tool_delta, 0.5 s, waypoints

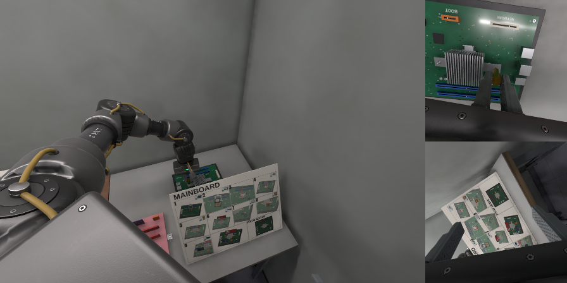R 262 644 73, -6 51 86, -16 84 -51, 110. L -116 746 524, 0 100 0, -98 0 -22, 14. Base. Head 34 43. Camera 1623, 0 69 73, 100 0 0

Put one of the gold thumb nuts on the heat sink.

R500500500500500500500 L501500509501501504486 B500500500
